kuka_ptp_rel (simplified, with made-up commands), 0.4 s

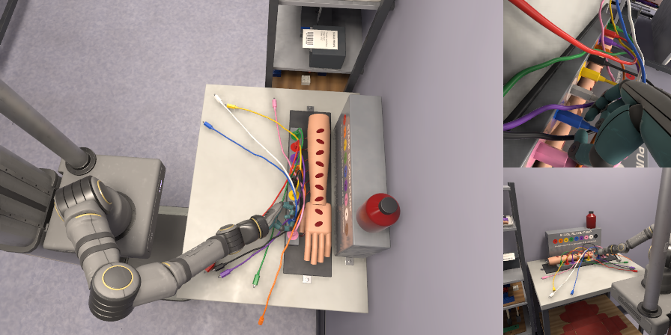R joints 59 66 57 115 134 23 87, 589 39 886, 88 -11 -47, 17 98 9, 6, tips 15 26 90, 15 53 91, 5 36 61. Torso joints 552. Base. Camera 486 -191 1901, -4 35 -94, 100 8 -1

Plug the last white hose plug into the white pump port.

PTP_REL {A1 0.76, A2 -13.82, A3 7.80, A4 2.99, A5 6.75, A6 -14.45, A7 5.05}
GRIP(5.5)
SET_index({index_x 0.4, index_y -1.3, index_z -0.2})
SET_middle({middle_x 0.0, middle_y -0.1, middle_z 0.9})
